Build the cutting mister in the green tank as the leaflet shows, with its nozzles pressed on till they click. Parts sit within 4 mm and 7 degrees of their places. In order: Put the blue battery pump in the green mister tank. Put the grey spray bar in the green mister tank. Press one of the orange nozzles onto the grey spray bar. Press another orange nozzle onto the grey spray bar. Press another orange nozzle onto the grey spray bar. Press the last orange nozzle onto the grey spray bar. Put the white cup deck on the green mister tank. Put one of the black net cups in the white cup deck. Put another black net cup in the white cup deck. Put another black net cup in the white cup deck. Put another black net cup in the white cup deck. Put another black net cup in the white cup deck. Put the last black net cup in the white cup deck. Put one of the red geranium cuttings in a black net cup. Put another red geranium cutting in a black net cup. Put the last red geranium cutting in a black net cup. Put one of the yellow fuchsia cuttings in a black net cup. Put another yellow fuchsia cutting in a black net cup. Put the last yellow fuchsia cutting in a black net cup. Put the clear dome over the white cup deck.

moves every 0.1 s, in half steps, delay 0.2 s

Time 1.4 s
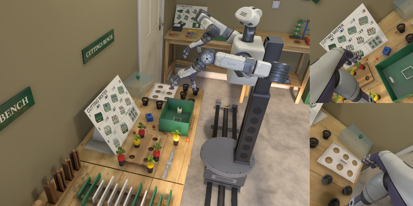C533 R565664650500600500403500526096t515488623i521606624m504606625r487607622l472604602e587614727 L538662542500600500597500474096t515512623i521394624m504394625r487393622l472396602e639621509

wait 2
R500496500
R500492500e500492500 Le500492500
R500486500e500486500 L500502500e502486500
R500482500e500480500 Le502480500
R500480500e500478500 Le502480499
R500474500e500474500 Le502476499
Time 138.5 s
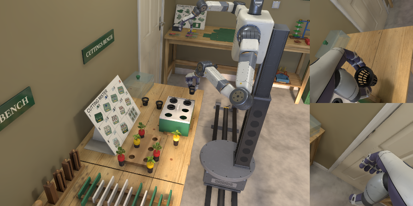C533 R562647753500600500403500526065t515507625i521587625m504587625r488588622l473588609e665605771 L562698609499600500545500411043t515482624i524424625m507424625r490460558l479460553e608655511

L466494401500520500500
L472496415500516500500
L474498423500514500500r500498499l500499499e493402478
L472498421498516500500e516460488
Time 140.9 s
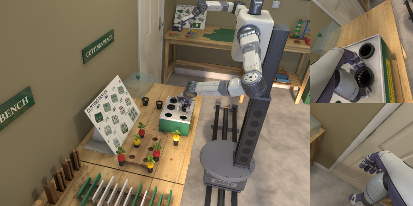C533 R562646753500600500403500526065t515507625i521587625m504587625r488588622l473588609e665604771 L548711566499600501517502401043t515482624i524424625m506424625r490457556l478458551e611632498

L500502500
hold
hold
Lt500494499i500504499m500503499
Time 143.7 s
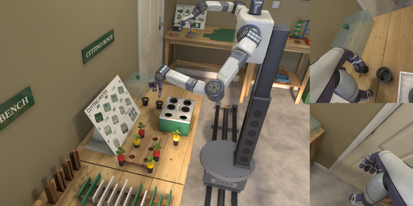C533 R562646753500600500403500526065t515507625i521587625m504587625r488588622l473588609e665604771 L500707606500600501543501410058t515490624i523417626m507417625r490460566l479461560e575662538

L429544556500490500500
L447562541500492500500
L471566523500494502500
L490552506
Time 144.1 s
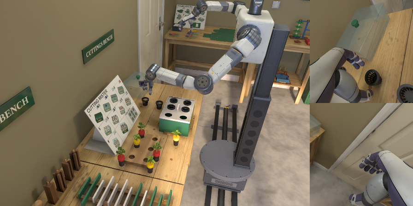C533 R562647753500600500403500526065t515507625i521587625m504587625r488588622l473588609e665604771 L486714618501600501549500413058t515490624i523417626m507417625r490460566l479461560e565662556

L500530498
hold
hold
hold
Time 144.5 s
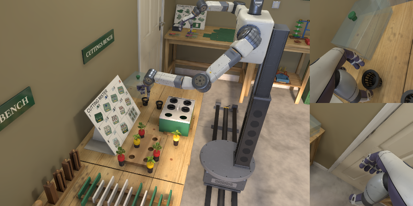C533 R562646753500600500403500526065t515507625i521587625m504587625r488588622l473588609e665604771 L485721619500600501550501413058t515490624i523417626m507417625r490460566l479461560e566664559

L498516502
L500532502
L500540502498500500500
L500536500
L498522500
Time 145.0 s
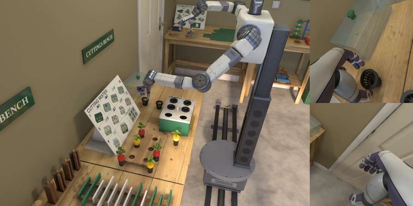C533 R562646753500600500403500526065t515507625i521587625m504587625r488588622l473588609e665604771 L484725619500600501550501413058t515490624i523417626m507417625r490460566l479461560e566665561

hold
hold
Lt500494500i500505499m500506500
Lt500498500i500500499m500501500
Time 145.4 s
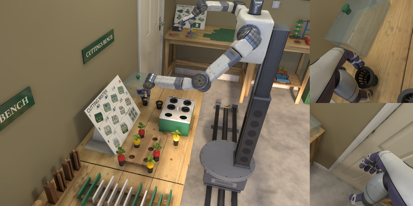C533 R562646753500600500403500526065t515507625i521587625m504587625r488588622l473588609e665604771 L484729619500600500550500413058t515490624i523417626m507417625r490460566l479461560e566665563

Lt500493500i500502500m500503500r500500499l500499499
Lt500496500i501505500m500505500r500499500l500499500
Lt500496500i500505500m500505500
Lt500501500i501500500m500505500r500500501l500500501
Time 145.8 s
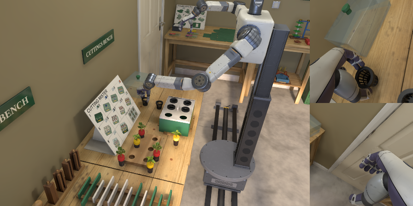C533 R562646753500600500403500526065t515507625i521587625m504587625r488588622l473588609e665604771 L484729619500600500550500413048t515484624i524421625m506421625r490460565l479461559e566665563

Lt500499500i500501500m500501500
Lt500495500i500503500m500501500r500500499l500500499
Lt500489499i499505500m500503499r500500497l501500497
Lt501487498i499505499m500505498
L500496500t501489498r500500497l501500497
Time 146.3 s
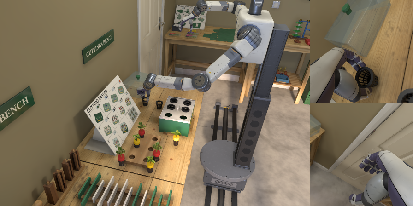C533 R562646753500600500403500526065t515507625i521587625m504587625r488588622l473588609e665604771 L484729619500600500550500413045t515483625i524423625m507424625r490460565l479460558e566665563

L500474500t501488498i499507499m500507499r500500497
L504448496r500500497l500500498
L515428476500502500500r500500497l500500498
L529426449500504500500r500500497l500499498
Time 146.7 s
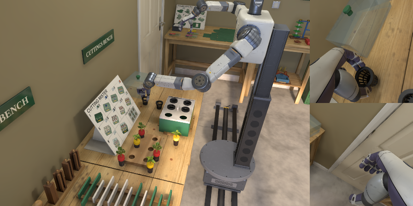C533 R562647753500600500403500526065t515507625i521587625m504587625r488588622l473588609e665604771 L484726619500600500550500413043t515482624i524423625m507425625r490460562l479460556e566665562

L542434423500506500500
L552448409500508498500r500499498l500499498
L556456403502508498500
L556458401502508498500
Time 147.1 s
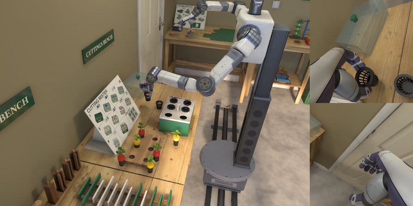C533 R562646753500600500403500526065t515507625i521587625m504587625r488588622l473588609e665604771 L492711606499600499547500412043t515482624i523423625m507425625r490460558l479459553e572662544

L556456399500508498500r499499499l500499499
L556456401500508500500
L556456403500508500500
L556456403500508498500r500499499
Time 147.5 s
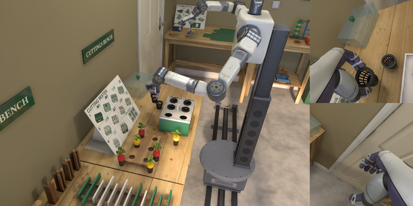C533 R562646753500600500403500526065t515507625i521587625m504587625r488588622l473588609e665604771 L503702586499600500542500409043t515482624i523423625m507425625r490458557l478458551e582657525

L554456401500508498500
L554462401500508498500
L554478403500508498500
L552500411500506498500
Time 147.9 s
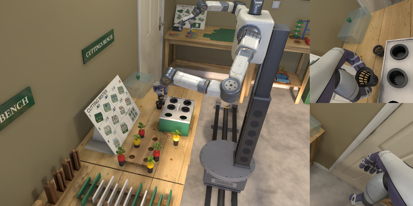C533 R562646753500600500403500526065t515507625i521587625m504587625r488588622l473588609e665604771 L514693566499600500537500407043t515482624i523423625m507425625r490458556l478458551e594645509

L535532439e537468473
L515550470500502500500
L502542494
L500520500
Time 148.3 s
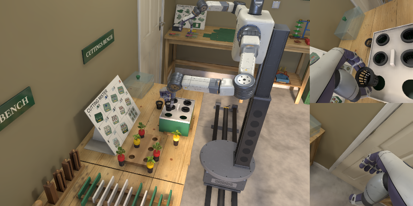C533 R562646753500600500403500526065t515507625i521587625m504587625r488588622l473588609e665604771 L521697554500600500534501406043t515482624i523423625m507425625r490458556l478458551e602638503

hold
hold
hold
hold
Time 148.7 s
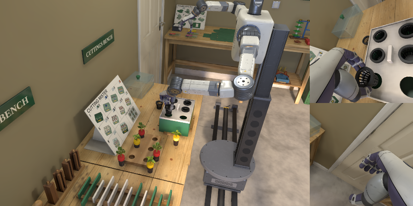C533 R562646753500600500403500526065t515507625i521587625m504587625r488588622l473588609e665604771 L521700554500600500534500406043t515482624i523423625m507425625r490458556l478458551e602639503

L500506500500500502500
L500514502502500504500
L500530502
L500542500
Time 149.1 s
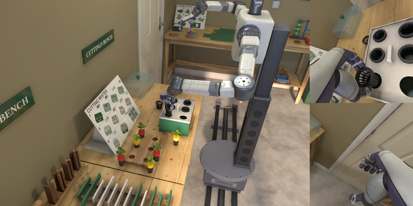C533 R562647753500600500403500526065t515507625i521587625m504587625r488588622l473588609e665604771 L521701554499600501534501406043t515482624i523423625m507425625r490458556l478458551e603640503

L500548500
L500544500
L500532502
L500518500
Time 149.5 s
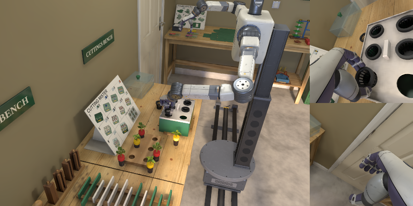C533 R562646753500600500403500526065t515507625i521587625m504587625r488588622l473588609e665604771 L521710554498600501534502406043t515482624i523423625m507425625r490458556l478458551e603645506

hold
hold
L500500500
hold
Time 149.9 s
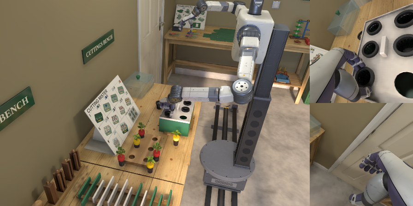C533 R562646753500600500403500526065t515507625i521587625m504587625r488588622l473588609e665604771 L521712554498600501534502406043t515482624i523423625m507425625r490458556l478458551e603646507

hold
Lt500494499i500503500m500503499
Lt500501500i500501500m500501500
Lt500502500i500498500m500498500
Lt500503500i500496500m500496500
Lt500504500i500494500m500493500r500501502l500501501
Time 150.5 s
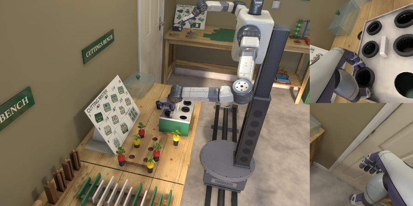C533 R562646753500600500403500526065t515507625i521587625m504587625r488588622l473588609e665604771 L521712554498600501534502406047t515485624i524423625m507424626r490458556l478458551e603646507

Li500496500r500503503l500500503
Li500499500m500497500r500501506l500501504
Lr500501504
L500484500l501502504
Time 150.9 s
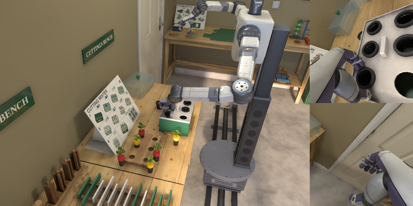C533 R562646753500600500403500526065t515507625i521587625m504587625r488588622l473588609e665604771 L521712554498600501534502406056t515488624i524417625m507418626r490460560l478459554e603646507

L500452500r500500502
L494438522500498500500t500501500i500499500m500499500r500500502l501501503
L487454560500494498500r500500502l500500502
L480482596500492498500r500500502
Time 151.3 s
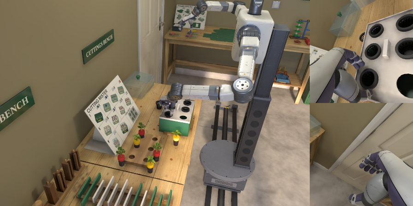C533 R562646753500600500403500526065t515507625i521587625m504587625r488588622l473588609e665604771 L521705555498600501535502406056t515489624i524418625m507417625r490460563l479461558e603643505

L473502613500490498500r500500502l500500501
L471514617500490500500
L471518617500490500500
L473516617500490500500
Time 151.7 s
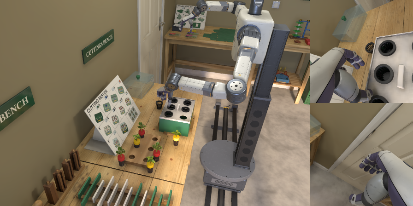C533 R562647753500600500403500526065t515507625i521587625m504587625r488588622l473588609e665604771 L516704575499600501540501409058t515489624i524417625m507417625r490460566l479461560e595651512

L475516615500490500500
L475530611500490500500
L476550599500490500500
L482566576500492500500
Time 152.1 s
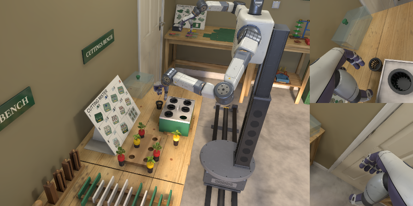C533 R562646753500600500403500526065t515507625i521587625m504587625r488588622l473588609e665604771 L511708599500600500547500412058t515489624i524417625m507417625r490460566l479461560e585661527

L491568542500496500500
L498554514
L500528500
hold
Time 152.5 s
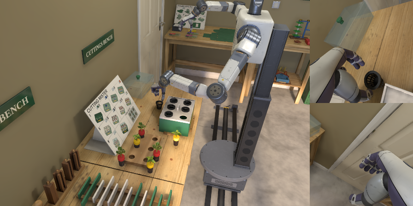C533 R562647753500600500403500526065t515507625i521587625m504587625r488588622l473588609e665604771 L509719609500600500550500413058t515489624i524417625m507417625r490460566l479461560e583667537

hold
hold
L500516500
L502532500
L502540500
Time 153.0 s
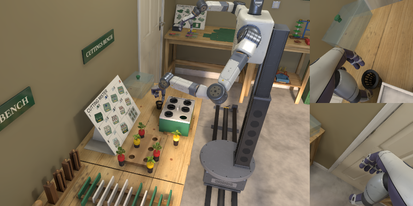C533 R562646753500600500403500526065t515507625i521587625m504587625r488588622l473588609e665604771 L509721609500600500550500413058t515489624i524417625m507417625r490460566l479461560e584668538

L502534500
L500522500
hold
hold
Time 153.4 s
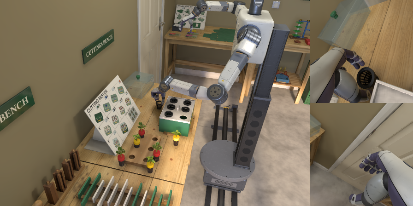C533 R562646753500600500403500526065t515507625i521587625m504587625r488588622l473588609e665604771 L509728609500600500550500413058t515489624i524417625m507417625r490460566l479461560e585670540

Lt500494500i500506500m500506500
Lt500498500i500501500m500501500
Lt500494500i500503500m500503500r500499499l500500499
Li500505500m500505500r500499500l501500500
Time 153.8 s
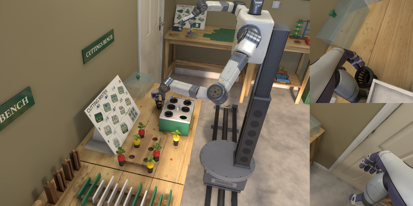C533 R562646753500600500403500526065t515507625i521587625m504587625r488588622l473588609e665604771 L509729609500600500550500413052t515486624i524420625m507419626r490460566l479461560e585670540

Lt500496500i500505500
Lt500501500i500505500m500501500r500500501
Lt500496499i500501499m500501499
Lt501491499i500502500m500503499r500500498l500500498
L500496500t501487498i499503499m499505498r500500497
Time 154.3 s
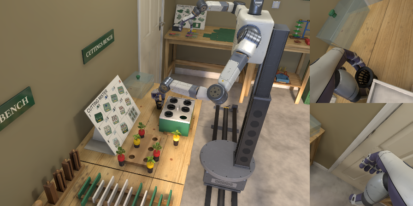C533 R562646753500600500403500526065t515507625i521587625m504587625r488588622l473588609e665604771 L509729609500600500550500413047t515485625i524424626m507423626r490459566l479461560e585670540

L500474500i499505500r500500497l500500497
L500448500t501489498i499506499m500507498r500500497
L500418500m500507499r500500497l501500497
L502400498r500500497
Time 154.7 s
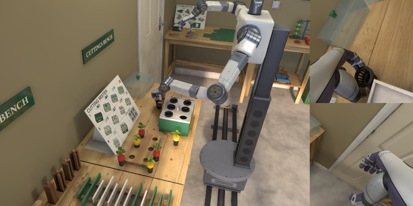C533 R562646753500600500403500526065t515507625i521587625m504587625r488588622l473588609e665604771 L509726609500600500550500413044t515482624i523423625m506423625r490460563l479461557e584669538

L506388490t500489498m500506499r500500497l500499498
L513390476r500499497l500500498
L529412451
L542434427r500499498l500499498
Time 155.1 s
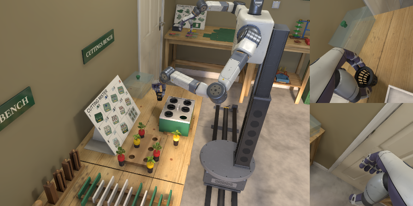C533 R562646753500600500403500526065t515507625i521587625m504587625r488588622l473588609e665604771 L510706608500600500550500413044t515483624i523424625m506424625r490460559l479460554e582663532

L552460409
L556476399
L558486397r499499499l500499499
L556488401
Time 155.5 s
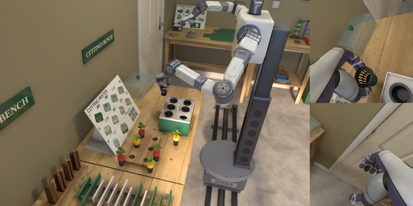C533 R562646753500600500403500526065t515507625i521587625m504587625r488588622l473588609e665604771 L518693593500600500550500413044t515483624i523424625m506424625r491459557l479459552e591652515

L546488419
L537492435e539406449
L529494447
L529494451e537442473
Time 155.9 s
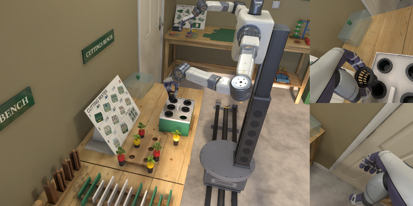C533 R562646753500600500403500526065t515507625i521587625m504587625r488588622l473588609e665604771 L528691575499600500550501413044t515483624i523424625m506424625r490458556l478458551e603634501

L531492445e562504487
L539492435e586546498
L542498425t499489499r500499499
L546518419
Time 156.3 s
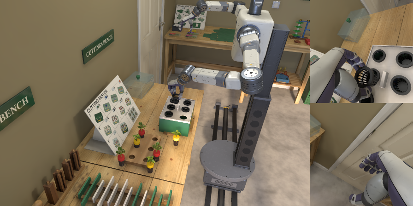C533 R562647753500600500403500526065t515507625i521587625m504587625r488588622l473588609e665605771 L534689564500600500550501413044t515483624i523424625m506424625r490458556l478458551e614631498

L542540425
L527556453
L510554478
L500534496
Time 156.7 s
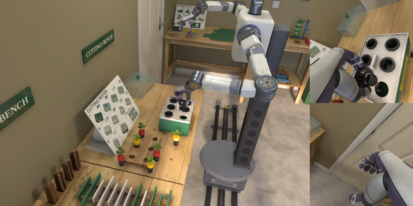C533 R562646753500600500403500526065t515507625i521587625m504587625r488588622l473588609e665605771 L543694549500600501550501413044t514483624i523424625m506424625r490457556l478458551e629640500

L498512500
hold
hold
L500508500
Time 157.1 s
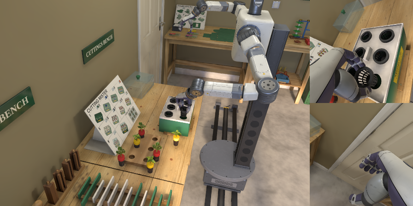C533 R562647753500600500403500526065t515507625i521587625m504587625r488588622l473588609e665605771 L543700548500600500550500413044t514483624i523424625m506424625r490457556l478458551e629641500

L500516502
L498532500
L498542500
L500548500e494508504
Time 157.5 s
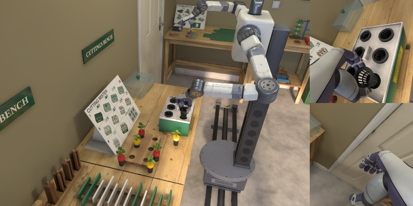C533 R562646753500600500403500526065t515507625i521587625m504587625r488588622l473588609e665605771 L543701548500600500550500413044t514483624i523424625m506424625r490457556l478458551e629641501

L500544500498500500500t501488498m500505499
L500530500
L500516500
L500506500
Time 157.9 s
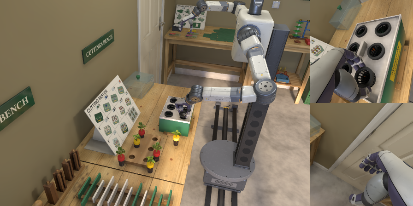C533 R562646753500600500403500526065t515507625i521587625m504587625r488588622l473588609e665604771 L543710548500600500550500413044t514483624i523424625m506424625r490457556l478458551e628643501

hold
hold
Lt501491499i500504500m500504499
Lt500497500i500501500m500501500
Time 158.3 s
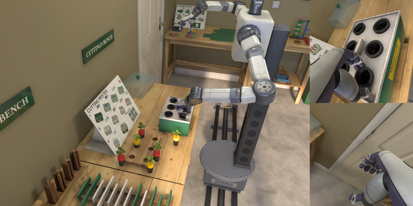C533 R562646753500600500403500526065t515507625i521587625m504587625r488588622l473588609e665604771 L543712548500600499550499413044t514482624i523424625m506424625r490457556l478458551e627644502

Lt500501500i500499500m500499500
Lt500503500i500497500m500497500
Lt500504500i500495500m500495500
hold
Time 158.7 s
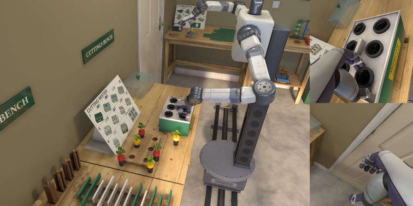C533 R562646753500600500403500526065t515507625i521587625m504587625r488588622l473588609e665604771 L543712548500600499550499413048t514485624i524422625m506422625r490457556l478458551e627644502

Li500499500m500498500
hold
L500496500
L500476500
L500450500t500501500r500502502l500501502
L500424502t501501500i500499500r500501503l500501503
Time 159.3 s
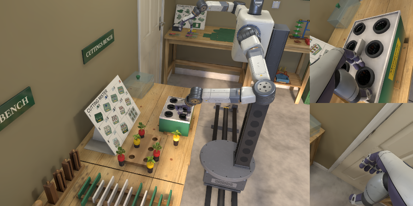C533 R562646753500600500403500526065t515507625i521587625m504587625r488588622l473588609e665604771 L543712548500600499550499413054t514487624i524419625m506418625r490457556l478458551e627643501

L502412502r500500505l501503504
L502418500r500501506l501501505
L500438500r500501503
L500468500r500500502l500500503
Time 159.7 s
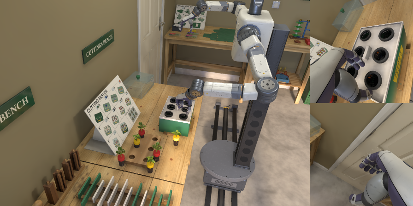C533 R562646753500600500403500526065t515507625i521587625m504587625r488588622l473588609e665604771 L543696548500600499550499413055t515488624i524418625m506418625r490458560l479461555e629639500

Lr500500502
Ll500500502
Lr500500502
Lr500500502
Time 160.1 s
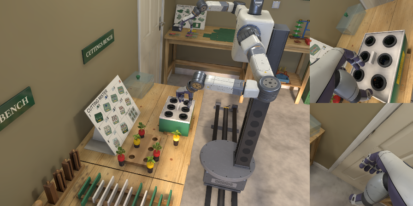C533 R562646753500600500403500526065t515507625i521587625m504587625r488588622l473588609e665604771 L543690548500600499550499413055t515488624i524418625m506418625r490459564l478461559e629638499

B500503500
Lr500501501 B500510500
L498500498 B500521500
B500533500
